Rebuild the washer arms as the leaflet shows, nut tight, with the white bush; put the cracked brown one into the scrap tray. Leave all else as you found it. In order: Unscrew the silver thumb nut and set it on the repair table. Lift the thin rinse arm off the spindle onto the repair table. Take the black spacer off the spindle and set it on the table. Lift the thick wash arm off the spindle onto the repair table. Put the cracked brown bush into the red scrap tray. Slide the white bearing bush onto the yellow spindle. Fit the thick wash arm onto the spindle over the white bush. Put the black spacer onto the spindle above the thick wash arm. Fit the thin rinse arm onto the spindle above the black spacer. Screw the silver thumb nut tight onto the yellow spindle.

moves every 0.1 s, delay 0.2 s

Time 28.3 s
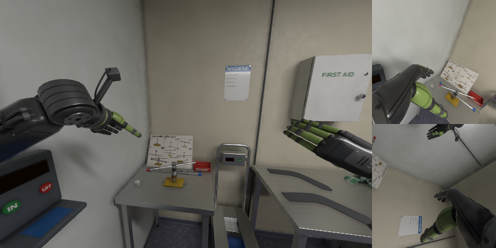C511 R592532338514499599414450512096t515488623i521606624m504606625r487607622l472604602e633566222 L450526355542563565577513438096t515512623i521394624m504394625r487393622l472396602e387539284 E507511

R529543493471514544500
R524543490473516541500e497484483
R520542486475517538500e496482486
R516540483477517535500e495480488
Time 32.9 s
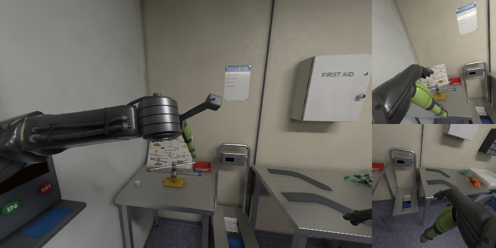C511 R613588314475591533565491575096t515488623i524605624m506606625r490540566l478539560e626542205 L506535346530580551516548414096t515512623i521394624m504394625r487393622l472396602e418519295 E507511

L532518482504512514500e529490498
L521513487503508510500e521494498
L510506493501504505500e512497499
L502501497
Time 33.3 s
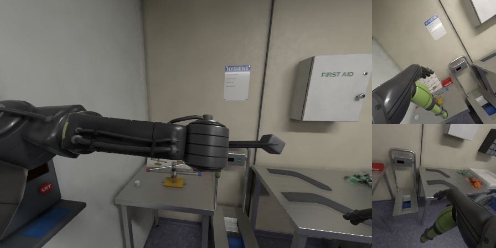C511 R612588314475591533565491575096t515488623i524605624m506606625r490540566l478539560e626542205 L525544337519584551483554418096t515512623i521394624m504394625r487393622l472396602e433513295 E507511

hold
hold
hold
hold
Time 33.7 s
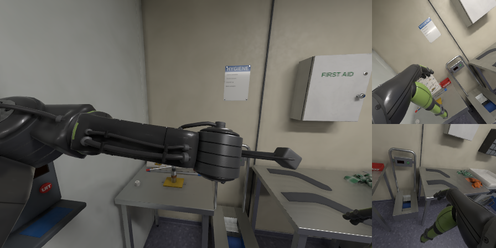C511 R612588314475591533565491575096t515488623i524605624m506606625r490540566l478539560e626542205 L528546336516584552477554419096t515512623i521394624m504394625r487393622l472396602e436512295 E507511

hold
L498498498
hold
L497498498
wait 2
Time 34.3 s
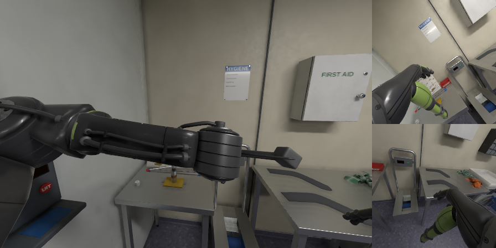C511 R612588314475591533565491575096t515488623i524605624m506606625r490540566l478539560e626542205 L528546336517584551478554419096t515512623i521394624m504394625r487393622l472396602e436512295 E507511

hold
L499499499
L501500499500501500500
L502502499499502499500
L504505498498502498500
L506507498497503498500
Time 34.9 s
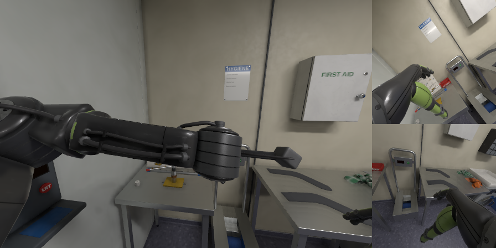C511 R612588314475591533565491575096t515488623i524605624m506606625r490540566l478539560e626542205 L528546335517584551477554419096t515512623i521394624m504394625r487393622l472396602e436512295 E507511

L509509498497504498500e503512511
L510510497496505497500e503516514
L512512497495506495500e503518514
L513514496494506495500e503519514
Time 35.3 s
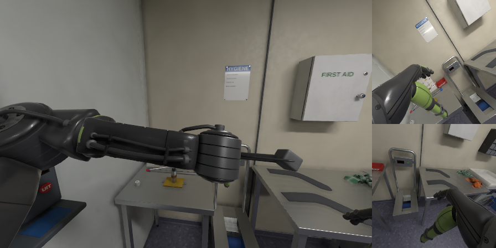C511 R612588314475591533565491575096t515488623i524605624m506606625r490540566l478539560e626542205 L531549335521586547475551418096t515512623i521394624m504394625r487393622l472396602e437515298 E507511

L515515495493507494500e504522515
L516515494492508493500e504525515
L517516494492507492500e504528516
L517517494491507492500e505531516
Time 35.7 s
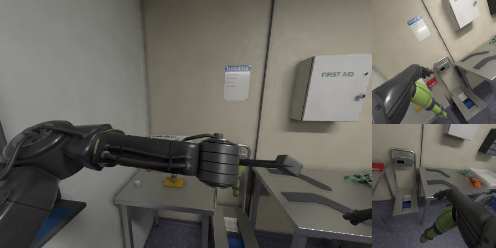C511 R612588314475591533565491575096t515488623i524605624m506606625r490540566l478539560e626542205 L538556333531588537470546416096t515512623i521394624m504394625r487393622l472396602e438524304 E507511

L517516493491508491500e505533515
L517516493490508489500e503539515
L517515493489508488500e504540513
L516516494489507488500e504542511
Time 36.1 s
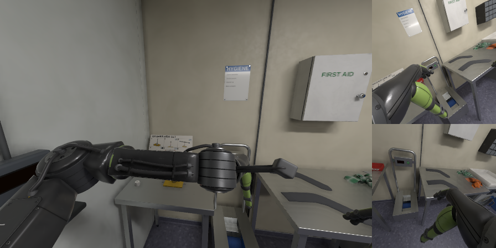C511 R612588314475591533565491575096t515488623i524605624m506606625r490540566l478539560e626542205 L547563330545587520466538414096t515512623i521394624m504394625r487393622l472396602e439536310 E507511

L514515494489506487500e504547509
L513514495488505486500e503551507
Re500500501 L511514497488505485500e503550503
L509514499488504484500e502551499
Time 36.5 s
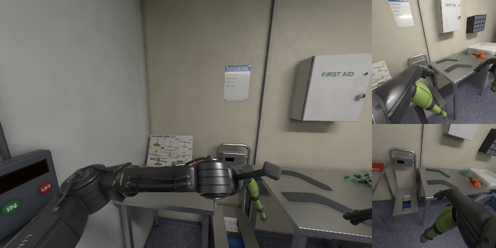C511 R612588314475591533565491575096t515488623i524605624m506606625r490540566l478539560e626542205 L555569326561579501463530412096t515512623i521394624m504394625r487393622l472396602e440555315 E507511

L506516501487502484500e502556495
L504512503487501484500e502552492
L501517506487499484500e501552488
L498519508488498484500e501555483
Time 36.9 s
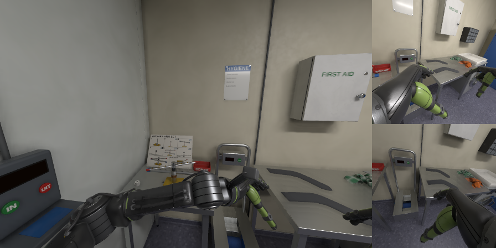C511 R612588314475591533565491575096t515488623i524605624m506606625r490540566l478539560e626542204 L560575325577562483463521409096t515512623i521394624m504394625r487393622l472396602e441577315 E507511

L495520510488497484500e501555478
L491524512487495485500e500552474
L487527513487493486500e499550470
L484531514488492486500e499548466
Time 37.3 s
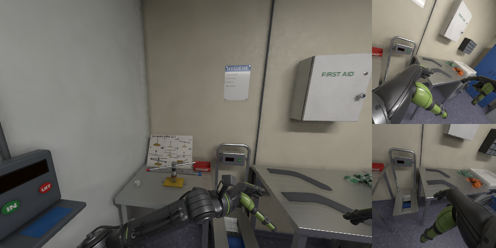C511 R612588314475591533565491575096t515488623i524605624m506606625r490540566l478539560e626542204 L561581329589538475469511406096t515512623i521394624m504394625r487393622l472396602e441600308 E507511

L482535514489491487500e498545462
L478539513489490489500e498541459
L475543512490489490500e497538456
L471547511491488492500e497534454
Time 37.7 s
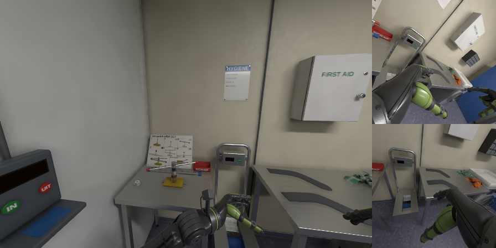C511 R612588314475591533565491575096t515488623i524605624m506606625r490540566l478539560e626542205 L555594335597515481481498402096t515512623i521394624m504394625r487393622l472396602e439620294 E507511

L467550508492487494500e496530452
L464552504493487496500e495525450
L462555501493487498500e495521450
L460556497494487500500
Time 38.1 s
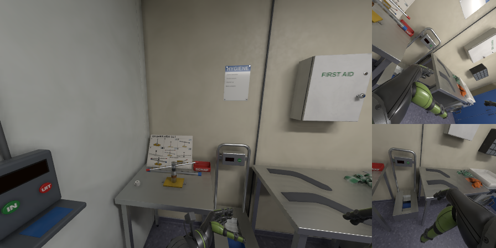C511 R612588314475591533565491575096t515488623i524605624m506606625r490540566l478539560e626542205 L543613342600501497497486401096t515512623i521394624m504394625r487393622l472396602e437635274 E507511

L459557492495487502500
L458555487496488504500
L458554483496489505500
L458551480497490506500
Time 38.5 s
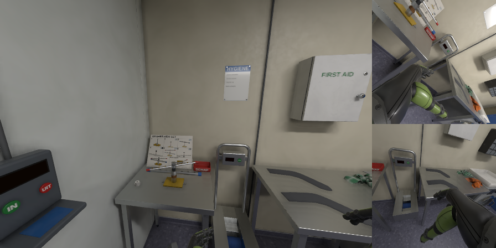C511 R613588314475591533565491575096t515488623i524605624m506606625r490540566l478539560e626542205 L526638342599502516516477404096t515512623i521394624m504394625r487393622l472396602e434643253 E507511

L459548476497491507500
L461545473496492507500
L463542472496493507500
L465538471497494508500
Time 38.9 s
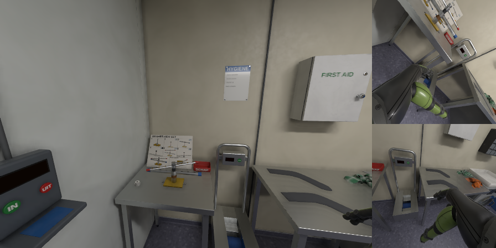C511 R613588314475591533565491575096t515488623i524605624m506606625r490540566l478539560e627542205 L509661335594512531533474409096t515512623i521394624m504394625r487393622l472396602e430644234 E507511

L467533471497495508500
L470529471497496507500
L472525472498496506500
L475522473498497506500
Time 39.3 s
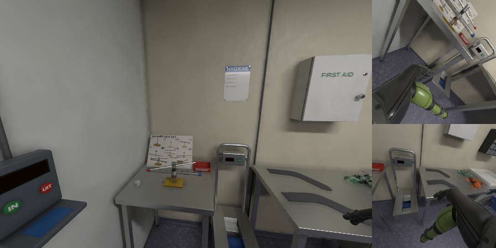C511 R613588314475591533565491575096t515488623i524605624m506606625r490540566l478539560e627542205 L493678323589524539544474414096t515512623i521394624m504394625r487393622l472396602e428641218 E507511

L478519476498498506500
L481516479498498505500
L484513482498499504500
L487509485498499503500
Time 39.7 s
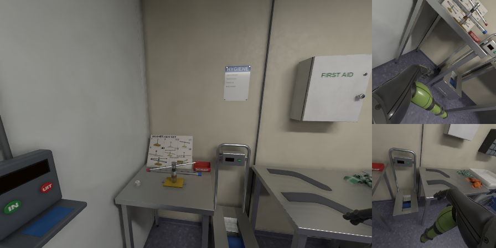C511 R613588314475591533565491575096t515488623i524605624m506606625r490540566l478539560e627542205 L482688312585533542550476417096t515512623i521394624m504394625r487393622l472396602e426637208 E507511

L490507489499499503500
L494504493499500502500
L496502497
hold
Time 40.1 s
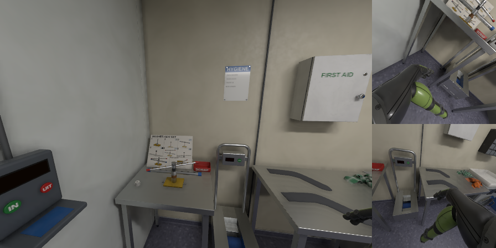C511 R613588314475591533565491575096t515488623i524605624m506606625r490540566l478539560e627542205 L477693305582539542553477418096t515512623i521394624m504394625r487393622l472396602e425635203 E507511

hold
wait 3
L500500502
hold
hold
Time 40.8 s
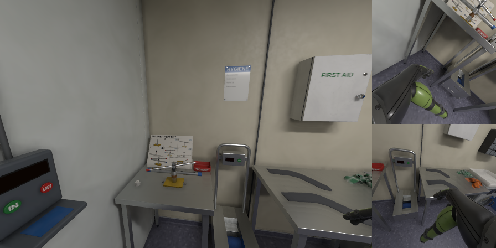C511 R613588314475591533565491575096t515488623i524605624m506606625r490540566l478539560e627542205 L476694304582540542553477418096t515512623i521394624m504394625r487393622l472396602e425634202 E507511

L500500501
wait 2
B504499505
B512497514
B523495526
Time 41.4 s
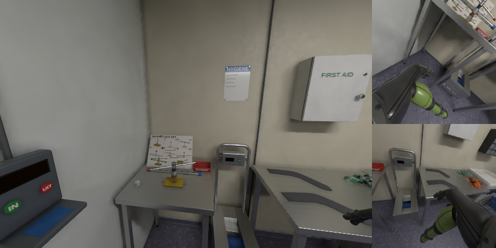C511 R613588314475591533565491575096t515488623i524605624m506606625r490540566l478539560e627542205 L476694304582540542553477418096t515512623i521394624m504394625r487393622l472396602e425635203 E507511

B533494538
B542493549
B550492558
B557491565
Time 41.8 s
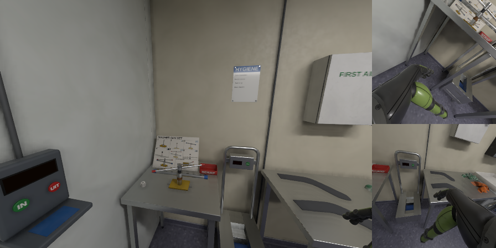C511 R613587315475591534566490575096t515488623i524605624m506606625r490540566l478539560e627543208 L476694306582539542553477418096t515512623i521394624m504394625r487393622l472396602e425635205 E507511

B561490571
B564490574
B565490576
B565490576
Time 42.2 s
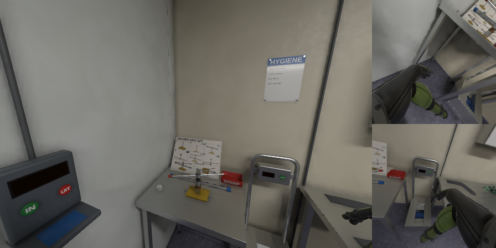C511 R613588315475591533565491575096t515488623i524605624m506606625r490540566l478539560e627543206 L476694305582540542553477418096t515512623i521394624m504394625r487393622l472396602e424635203 E507511

B563491574
B560491569
B554491563
B547492555
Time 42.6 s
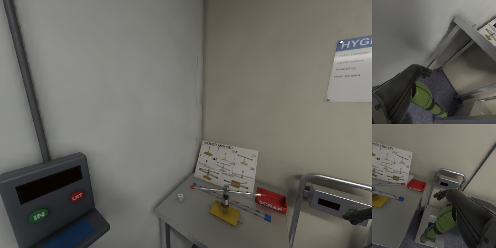C511 R612588314475591533565491575096t515488623i524605624m506606625r490540566l478539560e626542205 L475694304582540542553477418096t515512623i521394624m504394625r487393622l472396602e424635203 E507511

B539493546
B530494535
B520496523
B509498511
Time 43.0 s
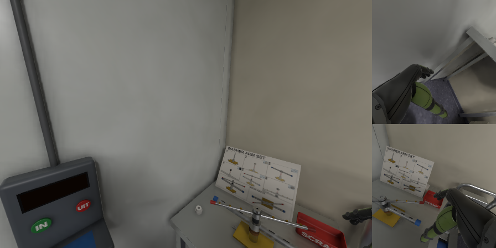C512 R612588314475591533565491575096t515488623i524605624m506606625r490540566l478539560e626542204 L475694304582540542553477418096t515512623i521394624m504394625r487393622l472396602e424634201 E507511

hold
hold
hold
hold
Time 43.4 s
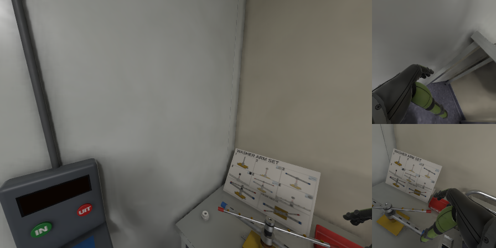C512 R612588314475591533565491575096t515488623i524605624m506606625r490540566l478539560e626542204 L476694304582540542553477418096t515512623i521394624m504394625r487393622l472396602e424634201 E507511

hold
hold
hold
hold
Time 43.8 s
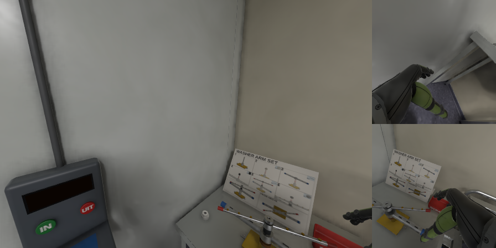C511 R613588314475591533565491575096t515488623i524605624m506606625r490540566l478539560e627542205 L476694304582540542553477418096t515512623i521394624m504394625r487393622l472396602e425635203 E507511

hold
E489512
E464539
E433573
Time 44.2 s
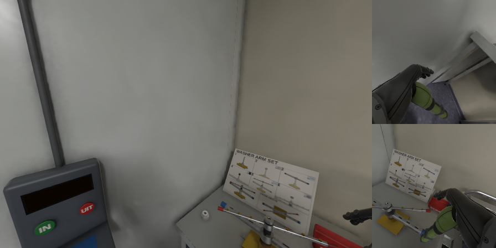C511 R613588314475591533565491575096t515488623i524605624m506606625r490540566l478539560e627542205 L476694305582540542553477418096t515512623i521394624m504394625r487393622l472396602e425635203 E507511

E409599
E401608
E413596
E441565
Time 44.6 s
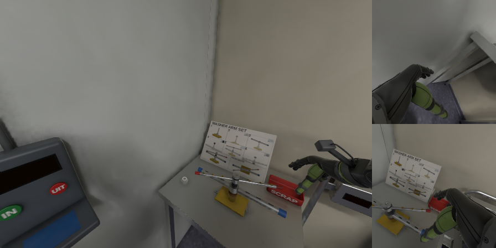C525 R590582338468591527547491588096t515488623i524605624m506606625r490540566l478539560e628536235 L459688298570540559570477432096t515512623i521394624m504394625r487393622l472396602e432629187 E494525

hold
hold
hold
hold
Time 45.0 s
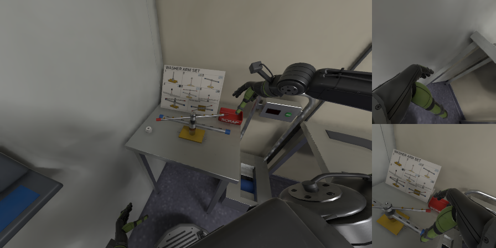C544 R552574363461591516518491598096t515488623i524605624m506606625r490540566l478539560e619529276 L439680286549540577587477456096t515512623i521394624m504394625r487393622l472396602e447621172 E476545

hold
hold
R487500503499498498500t500503501i500496501m500496500
R476501505499497496500t500512501i500485501m500488500
R476502506499497496500m500488500
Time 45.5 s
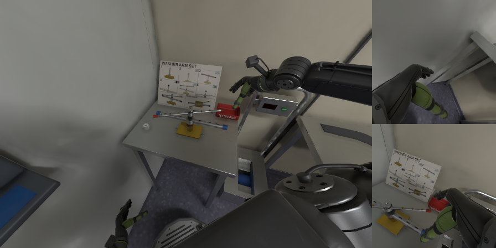C545 R550574364461591515517491598096t515488623i524605624m506606625r490540566l478539560e619528278 L438680285548540578588477458096t515512623i521394624m504394625r487393622l472396602e447621171 E476545

R484501505499499496500t500513500i500489500m500488500e496526523
R490500504499499497500t500511500i500489500m500488500e494497512
R488500503500498497500t500513500i500488500m500488500e491473507
R484499502500498497500t500514500i500489500m500488500e487466508
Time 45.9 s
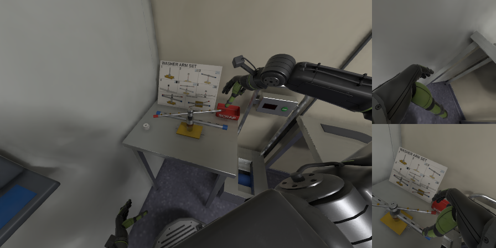C545 R542575366466593513513491599077t515500624i524590625m506594625r490540566l478539560e617540290 L438680285548540578588477458096t515512623i521394624m504394625r487393622l472396602e448621171 E476545

R484501502499498497500t500512500i500495500m500489500e485469509
R485501504499498497500t500503500i500495500m500495500e485471508
R477502507499496494500t500502500m500496500e473461515
R464505510498493490500i500498500e457457527
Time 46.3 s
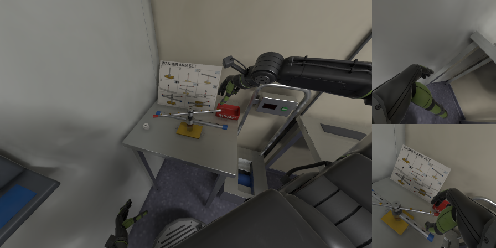C545 R537575367470595511510492599048t515516624i524578626m506579625r490540566l478539560e612528293 L438680285548540578588477458096t515512623i521394624m504394625r487393622l472396602e447621171 E476545

R453508511497492487500t501513498i499494499m500493498r500500498l501500498e445461534
R451510512497491487500t500502500i500498500m500499500r500499500l501500500
R453513511497492488500i500501500r500500501e446487533
R457516510498493489500i500503500r500500501l500500501e455505534
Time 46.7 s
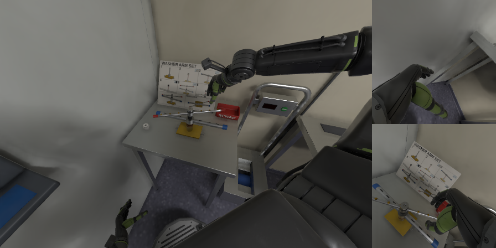C545 R523578371482598505500494600040t515519624i524574625m506574625r490540566l479539559e594511304 L438680285548540578588477458096t515512623i521394624m504394625r487393622l472396602e447621171 E476545

R466517507499494492500e468514528
R478515505499496495500e478512519
R489509502
R496502500
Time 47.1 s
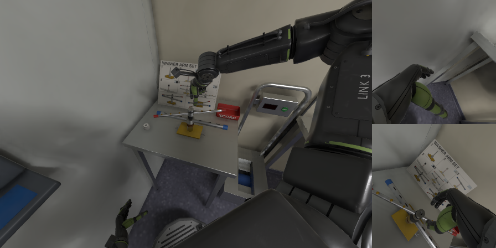C545 R506585374498600500488499599040t515519624i523574625m506574625r490540566l479539560e575510317 L439680285548540578588477458096t515512623i521394624m504394625r487393622l472396602e448621171 E476545

hold
hold
hold
R500499499
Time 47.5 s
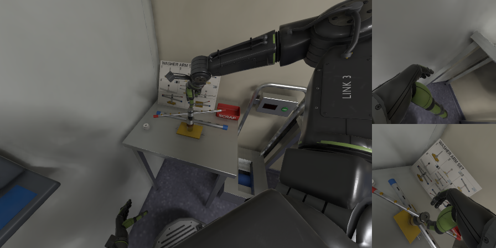C545 R503588375500600500487500599040t515519624i523575625m506574625r490540566l479539560e571511320 L439680285548540578588477458096t515512623i521394624m504394625r487393622l472396602e448621171 E476545

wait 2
R501506498
R502514497500499499500
R502519497
R501520498t500506500i500496500m500495500
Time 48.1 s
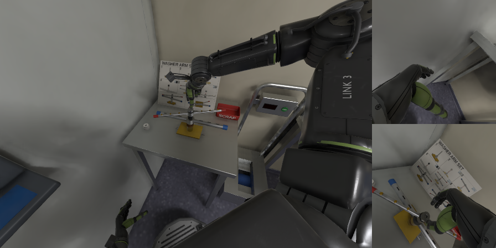C545 R503589375500600500487500599040t515519624i523575625m506574625r490540566l479539560e572512320 L439680285548540578588477458096t515512623i521394624m504394625r487393622l472396602e448621171 E476545

R500518499
R500515499i500496500m500495500
R500507499t500505500i500496500m500495500
R500502499t500499500i500496500m500495500
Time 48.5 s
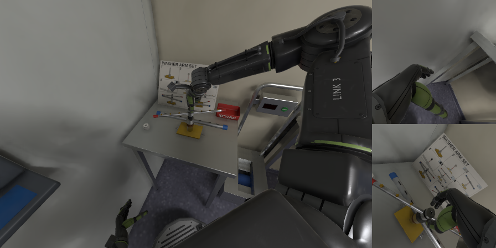C545 R504597374500600500486500599033t515523624i523572625m506571625r490540566l479539560e570515322 L439680285548540578588477458096t515512623i521394624m504394625r487393622l472396602e448621171 E476545

Rt500499500i500496500m500495500
Ri500496500m500495500
Ri500496500m500495500
Ri500496500m500495500
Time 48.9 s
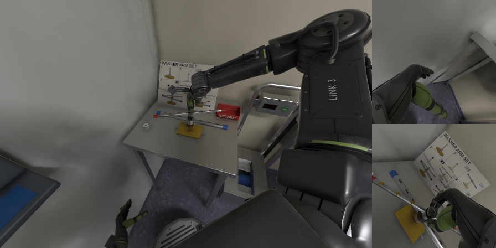C545 R504600374500600500486500599027t515524625i523567625m506565625r490540566l479539560e570516323 L439680285548540578588477458096t515512623i521394624m504394625r487393622l472396602e448621171 E476545

Rt500503499i500499500m500499499
Rt500508498i500498499m500498498r500500498l500500498
hold
R499498499t500501500i500499500m500499500r500500499l500500499
R499497499t500497501i500501501m500500501r500500501l500500501
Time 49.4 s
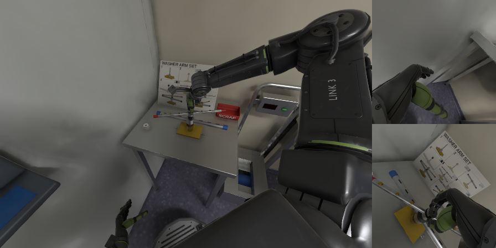C545 R504600374500600500486500599024t515524624i524565625m506562625r490540566l479539559e570516323 L439680285548540578588477458096t515512623i521394624m504394625r487393622l472396602e448621171 E476545

Rt500495501i500503501m500503501
Rt500493500i500505500m500505500
Rt500497500i500506499m500511499r500500501
Rt500501499m500508499
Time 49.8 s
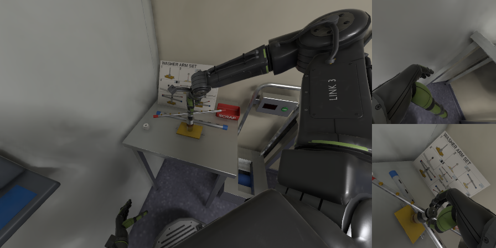C545 R504599374500600500486500599027t515522625i524566626m506563626r490540565l478539559e570516323 L439680285548540578588477458096t515512623i521394624m504394625r487393622l472396602e448621171 E476545

R499502498t500503500m500504500
R498504497t500507500i500496500m500495500
R498504497i500496500m500495500
Rt500506500i500496500m500495500
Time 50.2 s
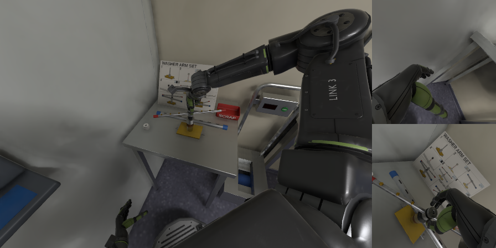C545 R503600374500600500486500599037t515521624i524572625m506573625r490540566l478539559e570516323 L439680285548540578588477458096t515512623i521394624m504394625r487393622l472396602e448621171 E476545

Rt500502500i500496500m500495500
Rt500499500i500496500m501500500
Rt501502499i499500500m500499499
Rt501508498i499499499m500497498r500500499l501500499
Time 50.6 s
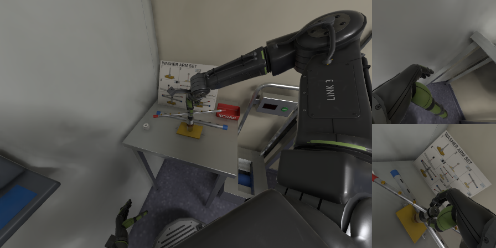C545 R503601374500600500486500599027t515525625i524567625m506567626r490540566l478539559e569516323 L439680285548540578588477458096t515512623i521394624m504394625r487393622l472396602e448621171 E476545

Rt501513497i499497499m500495498r500500497l501500497
Rt501513497i500495499m500494498
Rr500500497
Rt501511498r500500497l501501498
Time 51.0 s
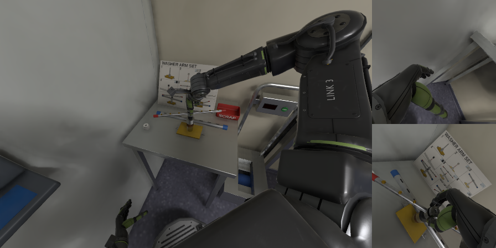C545 R503601374500600500486500599026t515527624i523568625m506568625r490540564l479539557e569516323 L439680285548540578588477458096t515512623i521394624m504394625r487393622l472396602e448621171 E476545

Rt501514497i499494499m499492498l501501498
R500499500t502524492i498488496m499487495r500500497l500501498
R501500500501501500500t503532487i498484495m499483493r500500497l500500498
R501500500l500500498
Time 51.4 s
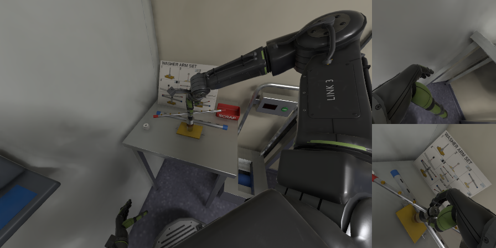C545 R503601374500600500486500599025t515527624i524567625m506567625r490540561l479540555e569516323 L439680285548540578588477458096t515512623i521394624m504394625r487393622l472396602e448621171 E476545

R501500500500498500500t502529489i498486496m500485494r500501497l500501498
R500500500500487500500t502530488i498485495m500484493l500501498
R500500500500476500500t503532487i498484495m500483493
R501500500500468500500r500501499l500501499
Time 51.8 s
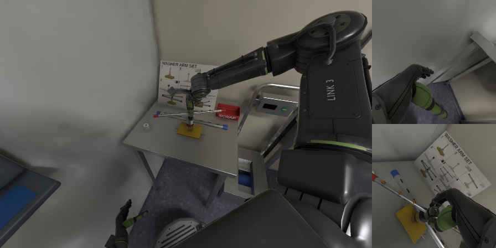C545 R503601374500600500484500599023t515528624i524566625m506567625r490540558l479541552e570516323 L439680285548540578588477458096t515512623i521394624m504394625r487393622l472396602e448621171 E476545

R500501500500466500500
R500501500500467501500e512505497
R500502501500470501500r499502499
R499502501500472500500t501530488
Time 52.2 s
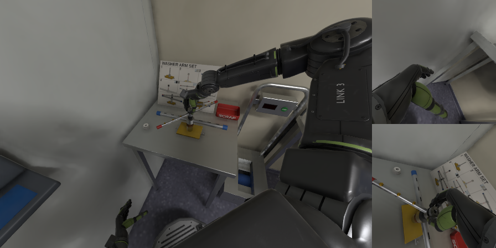C545 R503600374500600500442500582021t516530624i525565625m507566625r490541557l478542551e577518322 L439680285548540578588477458096t515512623i521394624m504394625r487393622l472396602e448621172 E476545

R499502500500471500500
R499503500500470501500t496530487e509528506
R499502500500478501500
R499502501500489500500
